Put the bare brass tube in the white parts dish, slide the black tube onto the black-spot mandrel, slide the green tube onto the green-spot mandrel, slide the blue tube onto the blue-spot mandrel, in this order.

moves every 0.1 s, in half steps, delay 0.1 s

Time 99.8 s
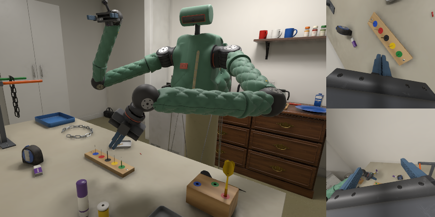C514 R421448497488517402401507514110e380540606 L457574397445583510583556493002e608537432

L448494559423536497500e462494498
L459494546442526496500
L483498523473512497500
L501498502
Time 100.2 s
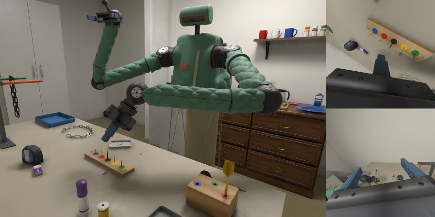C514 R420448497488517402401507514110e380540606 L446574410443580479574538444000e604534432

hold
hold
hold
L507500484500500500513
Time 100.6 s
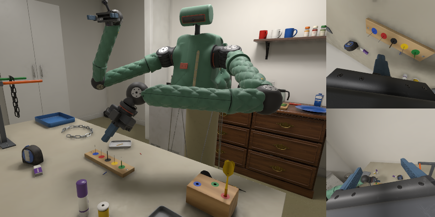C514 R421448497487517402401507514110e380539606 L446574410443580479574538444000e604534432

L513502465
L517504456
L517504456501500497500
L514504464509496483500
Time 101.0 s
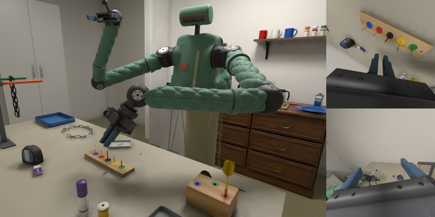C514 R420448497487517402401507514110e380540606 L448575402444580479574537444013e605534431

L509502475517492465500
L506502478523490448500
L507504480527488439500
L509504483525488442500
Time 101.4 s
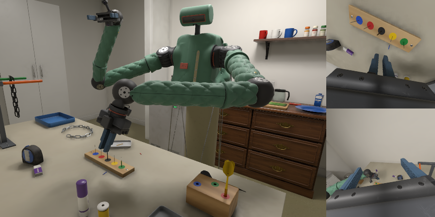C514 R421448497487517402401506514110e380540606 L450577396465592486584525451013e594527430

L508504486520490454500
L508506491512494473500
L508508493504498486500
hold
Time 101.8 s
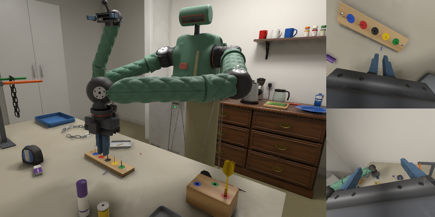C514 R420448497487517402401507514110e380539606 L451579393499600500591501459013e574519432

R505496502
L501498502500498500500
hold
hold
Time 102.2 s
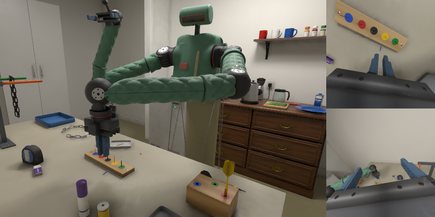C514 R421448497487517402401506514110e380539606 L451580393500600500591500460013e572519432

hold
L504496500
R505496502
L506496499
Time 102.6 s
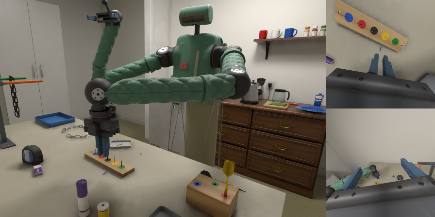C514 R421448497487517402401507514110e380539606 L451580393500600500592500460013e572519432

L504496500
hold
hold
R504496500
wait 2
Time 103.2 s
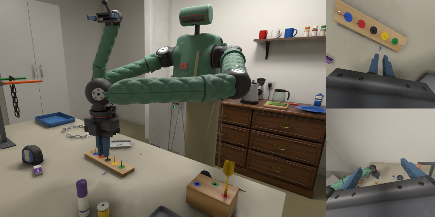C514 R421448497487517402401507514110e380539606 L451580392500600500592500460013e573519432

hold
hold
hold
hold
L501496502
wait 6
L502510503
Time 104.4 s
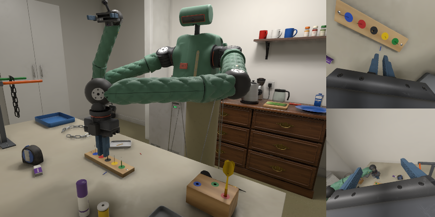C514 R421448497487517402401507514110e380539606 L451580392500600500592500460013e572519432

L502524503500502500500
L502538503
L504544503
L504546503
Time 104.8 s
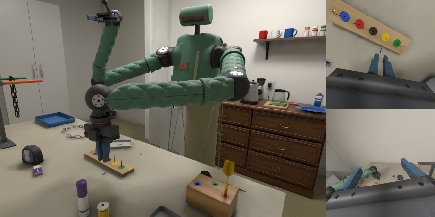C514 R421448497487517402401507514110e380539606 L451586393500600500591500459013e572522433

L503544501
L501536502
L502528503
L501518502
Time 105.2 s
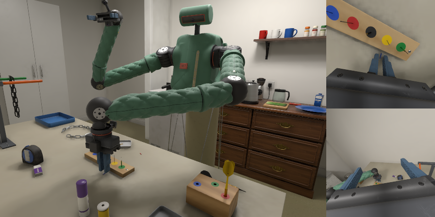C514 R421448497487517402401507514110e380539606 L451595393500600500591500459013e571526434

L503510501
L503502501
hold
hold
hold
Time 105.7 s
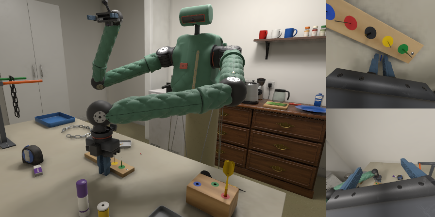C514 R421448497487517402401507514110e380539606 L451598393500600500591500459013e571527435

L503500501500502500487
hold
L501500502500500500500
hold
hold
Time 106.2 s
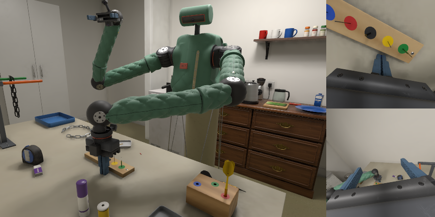C514 R421448497487517402401507514110e380539606 L451598393500600500591500459002e570527435

hold
L504500503
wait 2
L503490501500478500500
L502482499500452500500
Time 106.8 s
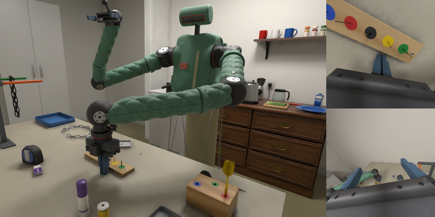C514 R421448497487517402401507514110e380539606 L451598393500600500591500459002e570527435

L501480497501430502500
L498486497501416502500
L497492495500410500500e469518515
L496496493500408500500
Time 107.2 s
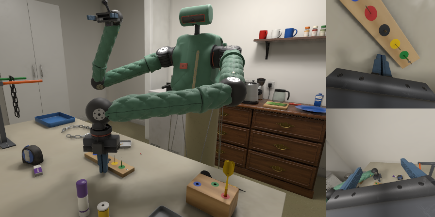C514 R421448497487517402401507514110e380539606 L450595392500600500600500506002e570527435

L498502492500410500500
L498502492500414500500
L500508496500440500500
L500510500498468501500
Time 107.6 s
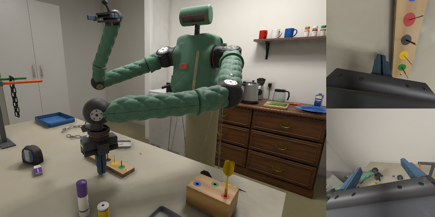C514 R421448497487517402401507514110e380539606 L449595390500600500575500566002e568530436

L501506502
L503498501500498500500
L503496501
hold
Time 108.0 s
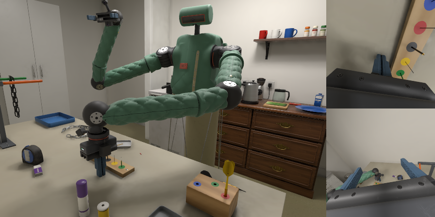C514 R421448497487517402401507514110e380539606 L449597390500600500564500577002e567531437

L503498501500500500511
hold
L503496501
hold
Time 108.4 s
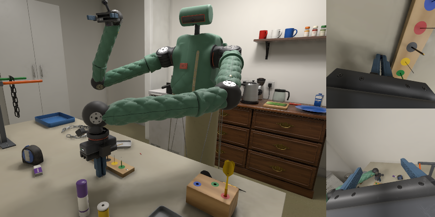C514 R421448497487517402401507514110e380539606 L449597390500600500564500577006e567531437

hold
hold
L503492501504500507500
L503486501511500515500
L506482499523500528500
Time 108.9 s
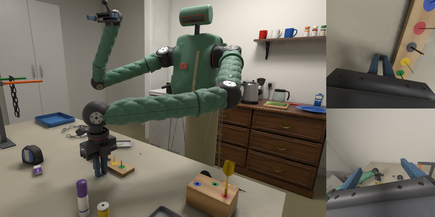C514 R421448497487517402401507514110e380539606 L448597390500600500564500577013e568532437

L508482498536500544500
L513486495543500552500
L513486495545500555500
L512488493543498552500
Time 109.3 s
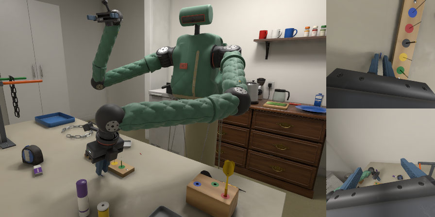C514 R421448497487517402401506514110e380539606 L450594389471592525564500576013e578539437

L512490493537498546500
L509492495529500534500
L508494498518500524500
R504496503
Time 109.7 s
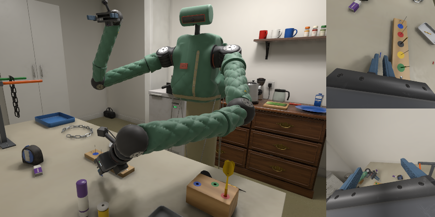C514 R421448497487517402401507514110e380540606 L451592388444569546564500577013e583550440

R504496503 L505496502
L504496500501500502500
hold
hold
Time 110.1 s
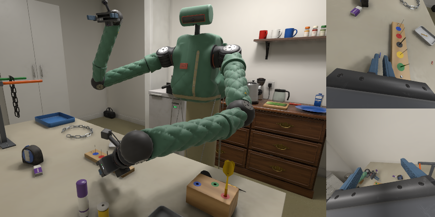C514 R421448497488517402401507514110e380540606 L452591387441564549564501577013e584551441

hold
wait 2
L502496503
hold
L501498502
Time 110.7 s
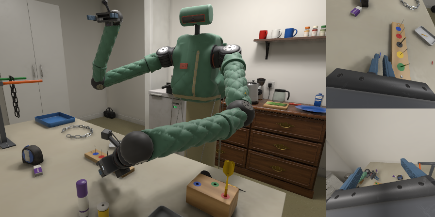C514 R421448497487517402401507514110e380540606 L452592388441564549564500577013e584551441

hold
hold
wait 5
L504496500
hold
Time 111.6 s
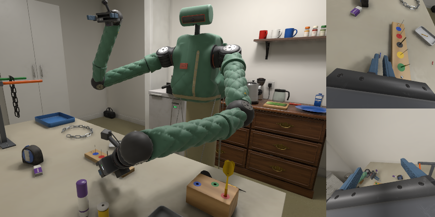C514 R420448497487517402401507514110e380540606 L452592388441564549564500577013e583551441

hold
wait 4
L495502507
L487508514502498499500
L485512518
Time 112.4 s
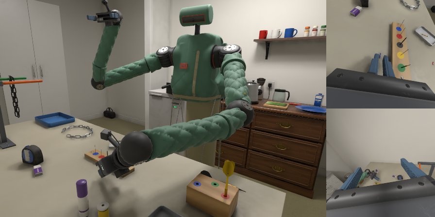C514 R421448497487517402401507514110e380540606 L451592388441564549564500577013e583552441

L487512514
L493510508
L499506503
L503502501
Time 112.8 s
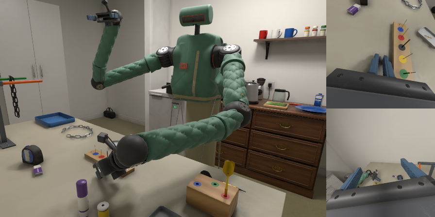C514 R420448497487517402401507514110e380540606 L448595391441564549563499577013e581553442

hold
hold
hold
L503500501499500498493
hold
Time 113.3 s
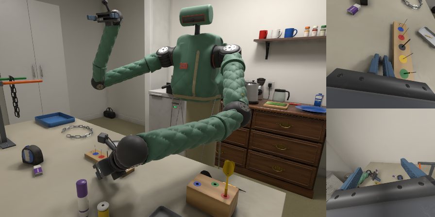C514 R421448497487517402401507514110e380540606 L448596391440564549563500577013e581553442

hold
hold
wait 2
L504498503500500500497
hold
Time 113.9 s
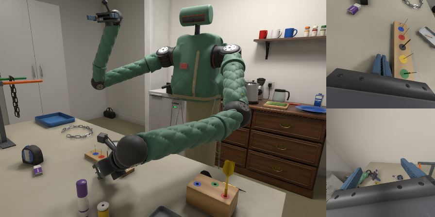C514 R421448497487517402401507514110e380540606 L448596390441564549563500577003e581553442

L503498501
L503498501500500500504
hold
hold
hold
